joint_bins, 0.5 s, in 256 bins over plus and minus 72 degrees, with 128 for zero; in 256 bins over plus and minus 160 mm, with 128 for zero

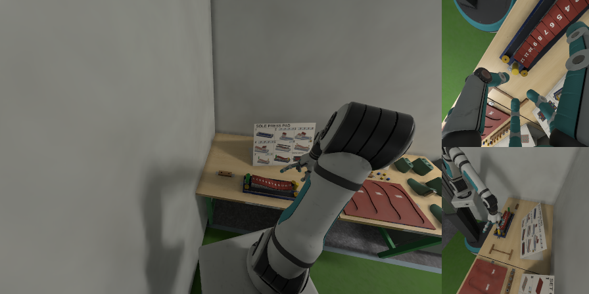R joints 49 20 111 0 48 -10, 378 -371 979, 0 0 -100, 78 -63 0, 46, tips 0 -31 147, 109 -36 131, 18 25 146, -18 25 147, -112 -36 130. Torso joints 683. Base. Camera 21 166 1634, 70 -16 -69, -23 -97 0

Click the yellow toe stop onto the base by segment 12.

128 127 127 128 130 128 74 128 128 128 128 128 128 128 128 128 128 128 128 128 128 128 128 128 128 128
